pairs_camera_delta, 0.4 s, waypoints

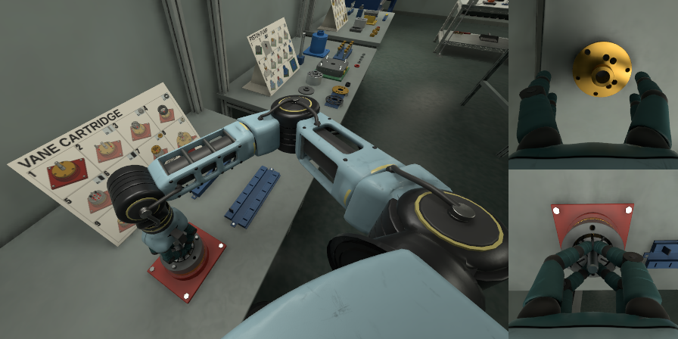R -179 180 470, 0 65 76, 50 -66 56, 0, tips 18 -7 131, 19 7 131, -19 7 131, -19 -4 131. L -581 478 279, 0 65 76, 18 -75 64, 112, tips 18 66 131, 19 -66 132, -19 -66 132, -19 66 131. Base. Camera 571, 0 -65 -76

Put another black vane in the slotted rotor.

R: position x=+0 y=+0 z=+0 grip=+8 thumb thumb_x=+0 thumb_y=-6 thumb_z=+1 index index_x=+0 index_y=+6 index_z=+0 middle middle_x=+0 middle_y=+6 middle_z=+0 ring ring_x=+0 ring_y=-6 ring_z=+0 | L: position x=+0 y=+0 z=+0 thumb thumb_x=+0 thumb_y=+0 thumb_z=+0 index index_x=+0 index_y=-1 index_z=+0 ring ring_x=+0 ring_y=+0 ring_z=+0 | base forward=+0 left=+0 turn_left=+0.0
